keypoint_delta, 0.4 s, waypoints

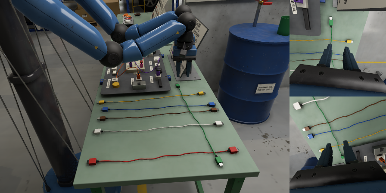R 154 444 826, 0 100 1, -100 0 5, 32. L 186 442 966, 10 99 -1, 99 -10 -4, 32. Base. Camera 634, -2 56 83, 100 4 0

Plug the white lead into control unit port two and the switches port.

R500499500499500502499500502 L499501503500499499500499499 B510491498
